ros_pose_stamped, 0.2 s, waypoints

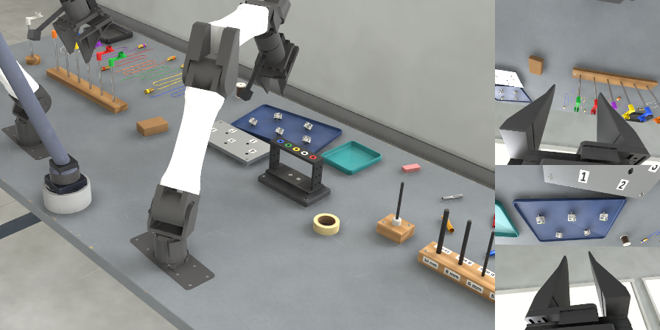R 537 -66 138, 53 23 -81, -43 90 -3, 38. L 216 312 187, 32 -1 -95, -3 100 -1, 75. Camera -579 -1245 885, 57 65 -51, 76 -65 3
right_pose: {position: {x: 0.5373, y: -0.0663, z: 0.1378}, orientation: {x: -0.216, y: 0.928, z: 0.056, w: 0.300}}
right_gripper: {position: 0.0380}
left_pose: {position: {x: 0.2164, y: 0.3118, z: 0.1875}, orientation: {x: -0.014, y: 0.987, z: -0.005, w: 0.162}}
left_gripper: {position: 0.0750}

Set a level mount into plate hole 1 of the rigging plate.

right_pose: {position: {x: 0.5838, y: -0.0270, z: 0.1378}, orientation: {x: -0.250, y: 0.897, z: 0.066, w: 0.358}}
left_pose: {position: {x: 0.2159, y: 0.3175, z: 0.1895}, orientation: {x: -0.014, y: 0.987, z: -0.005, w: 0.162}}
